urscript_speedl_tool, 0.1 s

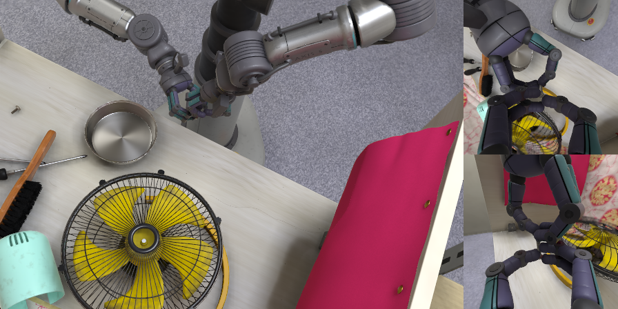R 54 739 433, 55 18 -82, -78 -22 -58, 0, tips 0 -6 84, 8 4 85, -8 5 85. L 58 724 432, -29 96 3, 96 29 -3, 0, tips 0 7 84, 8 -6 85, -8 0 82. Camera 913, 14 89 44, 99 -15 0

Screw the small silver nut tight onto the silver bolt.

speedl(in_tool([0.000, 0.000, 0.000, 0.00, 0.00, 0.00]), a=5) # right
rq_move(255) # right
set_thumb([0.000, 0.000, 0.000]) # right
set_index([0.000, 0.000, 0.000]) # right
set_middle([0.000, 0.000, 0.000]) # right
speedl(in_tool([0.007, -0.008, -0.008, -0.01, -0.01, 2.02]), a=5) # left
rq_move(255) # left
set_thumb([0.000, 0.000, 0.000]) # left
set_index([0.000, 0.000, 0.000]) # left
set_middle([0.000, 0.000, 0.000]) # left
